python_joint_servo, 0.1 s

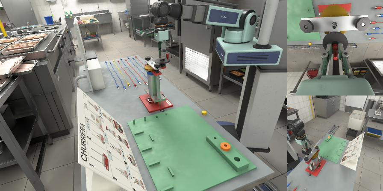R joints -36 102 51 51 0 -102 6, 493 327 281, 0 0 -100, 50 -86 0, 19. Torso joints 703. Base. Camera 372 1265 568, 22 -84 -49, -97 -20 -9
arm.servo_j([-0.636, 1.777, 0.051, 0.051, 0.000, -1.776, 0.108])
arm.gripper.move(0.019)
torso.move(0.703)
base.move(0.000, 0.000, 0.000)

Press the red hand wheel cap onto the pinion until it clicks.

arm.gripper.move(0.028)
